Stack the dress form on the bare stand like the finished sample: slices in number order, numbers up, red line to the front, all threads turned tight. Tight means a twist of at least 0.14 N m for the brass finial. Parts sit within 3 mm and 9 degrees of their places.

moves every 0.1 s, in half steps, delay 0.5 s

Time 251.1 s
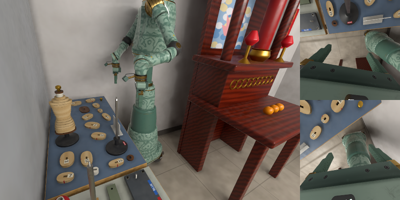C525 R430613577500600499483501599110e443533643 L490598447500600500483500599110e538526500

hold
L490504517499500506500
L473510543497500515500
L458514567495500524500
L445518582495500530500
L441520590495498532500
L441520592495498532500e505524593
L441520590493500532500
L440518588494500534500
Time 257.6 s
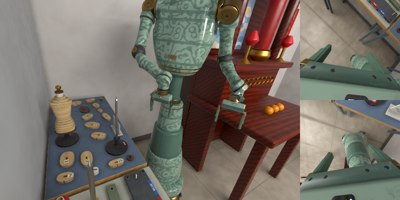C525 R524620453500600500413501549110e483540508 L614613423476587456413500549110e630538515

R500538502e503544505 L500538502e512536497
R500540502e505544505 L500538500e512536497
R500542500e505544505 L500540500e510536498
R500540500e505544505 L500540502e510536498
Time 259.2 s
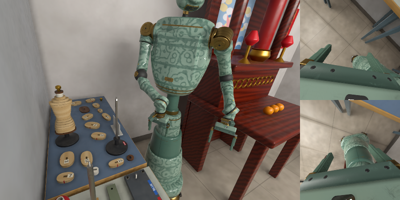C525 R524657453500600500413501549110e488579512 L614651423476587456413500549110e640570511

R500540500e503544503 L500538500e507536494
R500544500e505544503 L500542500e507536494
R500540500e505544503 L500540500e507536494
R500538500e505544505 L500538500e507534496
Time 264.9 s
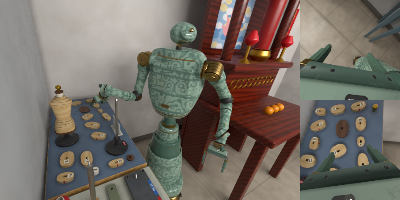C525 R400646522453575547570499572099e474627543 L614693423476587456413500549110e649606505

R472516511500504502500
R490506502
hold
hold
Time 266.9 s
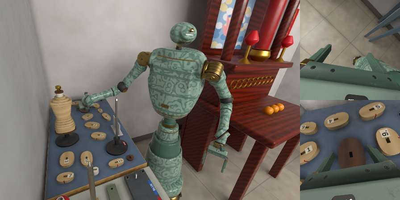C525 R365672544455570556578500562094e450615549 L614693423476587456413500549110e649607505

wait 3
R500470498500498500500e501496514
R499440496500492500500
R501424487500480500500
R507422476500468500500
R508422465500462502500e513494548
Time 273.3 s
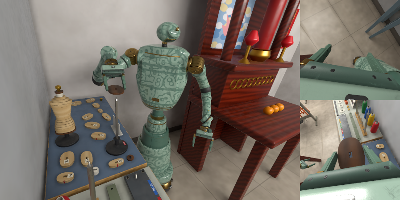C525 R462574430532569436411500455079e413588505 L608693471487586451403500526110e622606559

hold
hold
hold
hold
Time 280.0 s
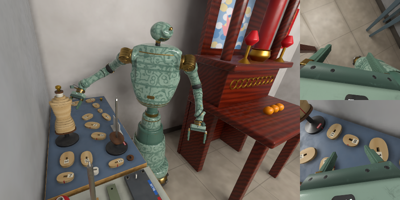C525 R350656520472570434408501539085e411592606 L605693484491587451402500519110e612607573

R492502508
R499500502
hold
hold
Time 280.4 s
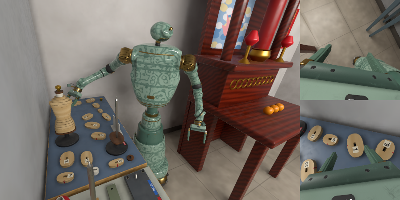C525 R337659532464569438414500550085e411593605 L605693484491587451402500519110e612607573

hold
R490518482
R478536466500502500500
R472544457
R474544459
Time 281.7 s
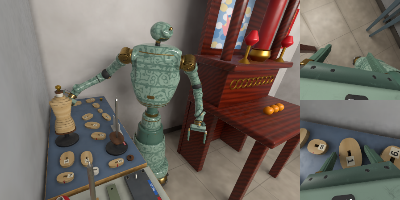C525 R329671523462569438415500552085e406602590 L605693484491587451402500519110e612607573

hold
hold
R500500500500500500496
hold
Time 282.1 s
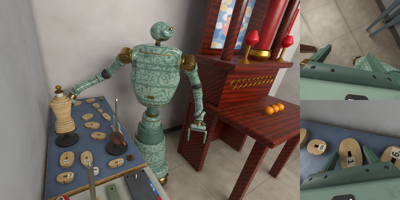C525 R329671522462569439415500552066e406602590 L605693484491587451402500519110e612607573

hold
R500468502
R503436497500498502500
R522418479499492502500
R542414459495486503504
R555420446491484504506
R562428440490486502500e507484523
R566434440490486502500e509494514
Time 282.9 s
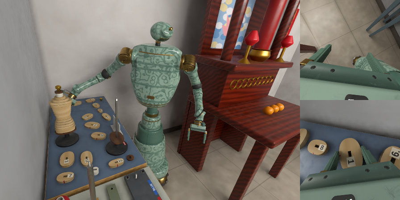C525 R329666523462569439415500553067e404598594 L605693484491587451402500519110e612607573

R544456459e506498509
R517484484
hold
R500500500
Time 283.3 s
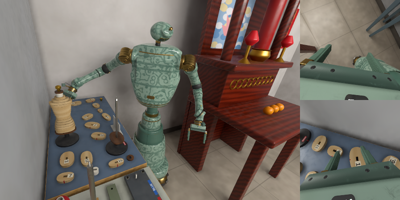C525 R338649514466566433410499545063e404590601 L605693484491587451402500519110e612607573

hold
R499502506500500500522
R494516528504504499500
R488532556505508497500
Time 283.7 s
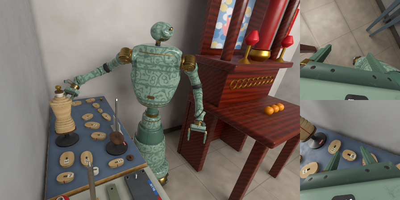C525 R345642507469563429408500540063e405590602 L605693484491587451402500519110e612607573

R485544577507510496500
R484548584507510496500
R488542571507510496500
R491528549
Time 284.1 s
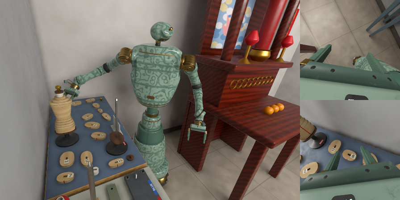C525 R345642508469564429409500540084e406590603 L605693484491587451402500519110e612607573

R494514526502504500500
R498504509502502500500
hold
R500500500
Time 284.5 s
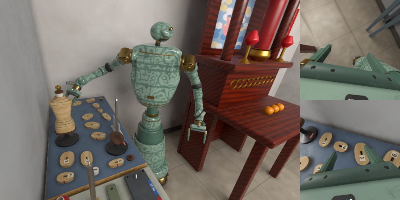C525 R342652524466568435412500547085e410590607 L605693484491587451402500519110e612607573

hold
hold
R498504499
R484524491500502500500
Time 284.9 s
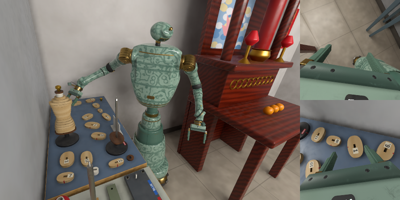C525 R341655529465569437413500549085e411590608 L605693484491587451402500519110e612607573

R469548482
R461560472500502500500
R462560468500502500500
R471546472
R483530479
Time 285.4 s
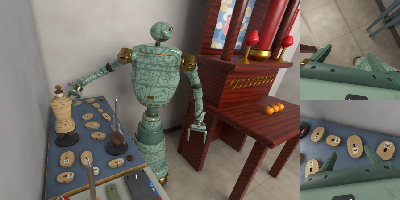C525 R341656529465570437413500549085e410592606 L605693484491587451402500519110e612607573

R493514489
hold
hold
R500500502500502500478
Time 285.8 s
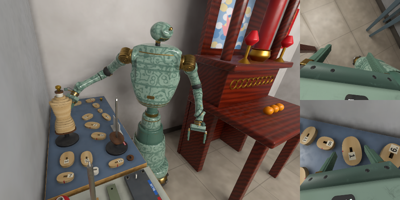C525 R333668523464569437413500550085e407600593 L605693484491587451402500519110e612607573

hold
hold
hold
hold
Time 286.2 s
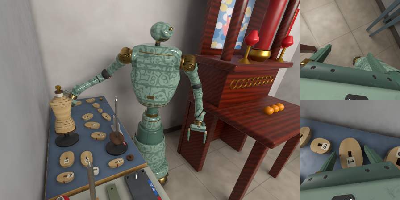C525 R331671521464569438414500550085e406602590 L605693484491587451402500519110e612607573

R500498500500500500496
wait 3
R500468500500498500500
R503436497500496500500
R523418484499492502500
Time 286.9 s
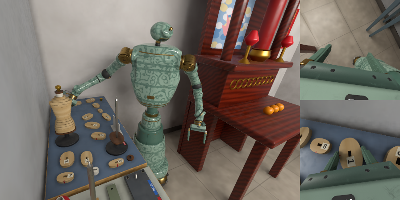C525 R331671521463570438414500551066e406602591 L605693484491587451402500519110e612607573

R543416472497490505500
R557420462497490505500e507468537
R567430454497490505500
R572436448495490505500
R573438444495490505500
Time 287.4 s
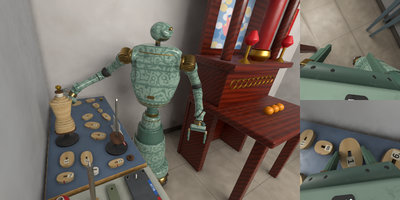C525 R332662520464570438413500549066e404594597 L605693484491587451402500519110e612607573

R573442444497490505500
R573444442497490503500
R574446440497490503500
R576448439497488503500
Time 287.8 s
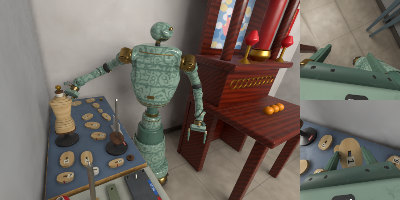C525 R345646512466567434410497543066e406590604 L605693484491587451402500519110e612607573

R574450440499488502500e490518474
R576450439499488502500
R576450437499486502500
R576450437498484500500
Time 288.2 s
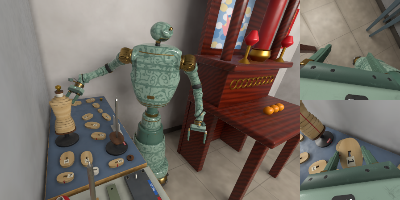C525 R361633499469564430407495537066e408593603 L605693484491587451402500519110e612607573

R574452438498484500500
R576452437500484500500
R578452437500484500500
R578454439500482500500
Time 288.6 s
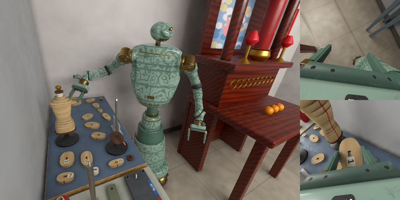C525 R377622486473562427404493529066e404596596 L605693484491587451402500519110e612607573

R581452440500480498500
R581452440501480498500e456460408
R581454442501478498500e470470404
R581454442501476498500e489492400
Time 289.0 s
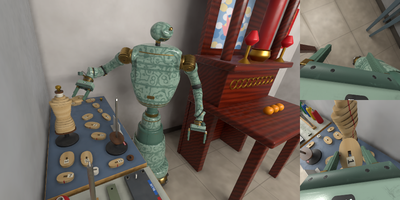C525 R393612472482562424402493518066e394593582 L605693484491587451402500519110e612607573

R582454444501476498500e507514398
R586452445503474497500e520520391
R590450446503472497500e527516387
R591452448503472497500e532506390
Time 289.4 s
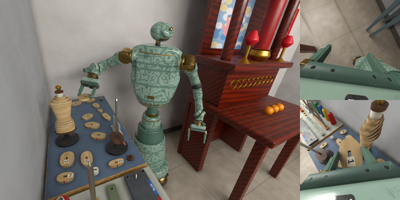C525 R410602459492563422400493504066e384585562 L605693484491587451402500519110e612607573

R592452452505470497500e537498395
R591452456505470497500e541488400
R591452460505470497500e543482404
R590454465505470497500e545478412
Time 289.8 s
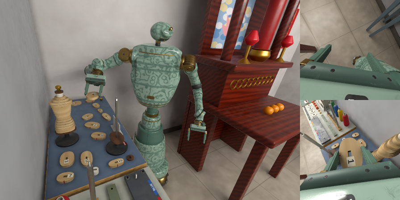C525 R428592447507565424401494486066e387588539 L605693484491587451402500519110e612607573

R574462473506474499500
R553472482504480499500
R529484491
R510494498500496498500
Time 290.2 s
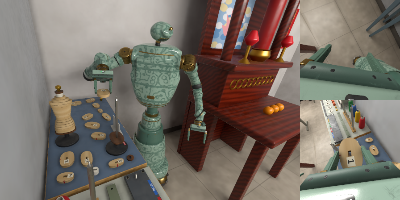C525 R447582436524567430406497465066e396586517 L605693484491587451402500519110e612607573

hold
hold
hold
hold
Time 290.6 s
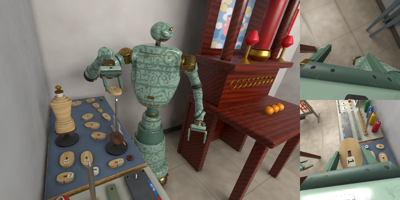C525 R462575431536570438414499450066e402581505 L605693484491587451402500519110e612607573

hold
R498520500500502500500
R499540502
R499542502
R500536502
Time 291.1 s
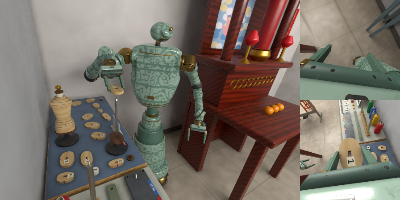C525 R462575431537569438414500449066e402582505 L605693484491587451402500519110e612607573

R500534500
R500534500
R500540500e508528517
R499548502e511534520
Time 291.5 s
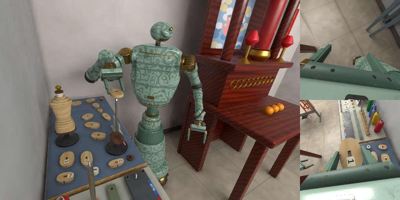C525 R462581431536569438414500449066e402586508 L605693484491587451402500519110e612607573

R500568502e511544530
R500590500e513550538
R500602500e516552543
R500604502e518548543
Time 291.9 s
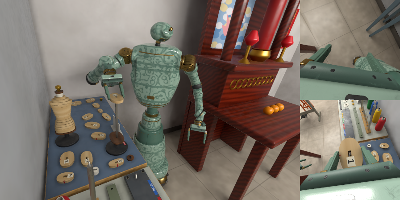C525 R462589431536569438414500449066e403591511 L605693484491587451402500519110e612607573

R500606502e520544543
R500604500e521540538
R500604502e523536536
R500604502e524532531
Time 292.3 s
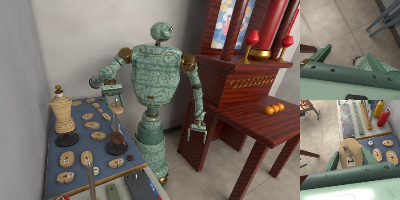C525 R462607431536569438414500449066e406601519 L605693484491587451402500519110e612607573

R500594500e522526524
R500580502e519520518
R500556502e515514511
R500536500502500500516
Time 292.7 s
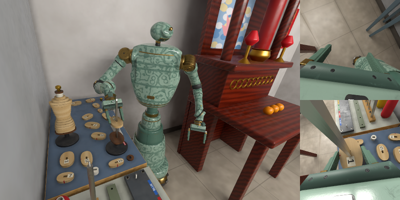C525 R462630431537569438414500449066e411610528 L605693484491587451402500519110e612607573

R498518500
hold
hold
hold
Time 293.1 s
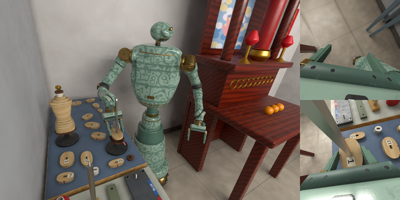C525 R462648431536569438414500449066e415615532 L605693484491587451402500519110e612607573

hold
R491484516 L470486505499510502480
R481468533 L437472511497522503500
R472456548 L413462516495530505500
R472454556498496500500 L401458517494536508500
